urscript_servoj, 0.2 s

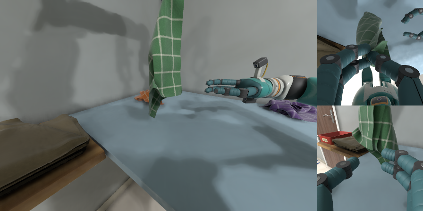R joints 59 43 -28 68 142 -82 1, 522 -93 103, -21 98 0, 98 21 0, 33, tips 0 -25 145, 12 25 146, -12 25 146. L joints 136 44 -78 70 -65 105 -36, 522 54 329, 0 -1 -100, -8 -100 1, 0, tips 0 5 144, 12 -8 147, -12 -5 145. Torso joints 423. Base. Head 10 22. Camera 193 16 173, 91 16 -38, 17 -98 0
servoj([1.0341, 0.7514, -0.4851, 1.1793, 2.4721, -1.4390, 0.0106]) # right
rq_move(188) # right
set_thumb([0.000, -0.025, 0.145]) # right
set_index([0.012, 0.025, 0.146]) # right
set_middle([-0.012, 0.025, 0.146]) # right
servoj([2.3658, 0.7758, -1.3675, 1.2184, -1.1383, 1.8279, -0.6253]) # left
rq_move(255) # left
set_thumb([0.000, 0.005, 0.144]) # left
set_index([0.012, -0.008, 0.147]) # left
set_middle([-0.012, -0.005, 0.145]) # left
set_torso([0.423])
set_base([0.000, 0.000, 0.0000])
set_head([0.1743, 0.3845])

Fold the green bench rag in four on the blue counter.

servoj([1.0767, 0.7212, -0.5107, 1.1264, 2.4605, -1.4886, 0.0022]) # right
rq_move(185) # right
set_thumb([0.000, -0.027, 0.145]) # right
set_index([0.012, 0.025, 0.147]) # right
set_middle([-0.012, 0.025, 0.147]) # right
servoj([2.3741, 0.7779, -1.3879, 1.2193, -1.1248, 1.8170, -0.7001]) # left
set_thumb([0.000, -0.021, 0.127]) # left
set_index([0.012, 0.016, 0.134]) # left
set_middle([-0.012, 0.012, 0.135]) # left
set_base([0.000, 0.000, 0.0003])
